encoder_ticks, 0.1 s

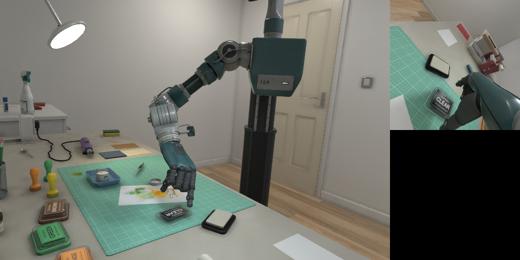R joints 17 48 -22 95 64 -57 -42, 540 -263 62, 17 -13 -98, 61 79 0, 67, tips 15 -10 124, 15 99 126, 6 44 74, -10 40 66, -22 39 59. Torso joints 729. Camera 1180 -130 361, -97 -14 -18, -16 99 5
2237,2596,1798,3132,2771,1402,1571,67,15,-10,124,15,99,126,6,44,74,-10,40,66,-22,39,59,729

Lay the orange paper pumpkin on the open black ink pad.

2180,2637,1836,3153,2823,1409,1585,50,15,2,125,14,90,126,7,43,75,-10,40,66,-22,39,58,729
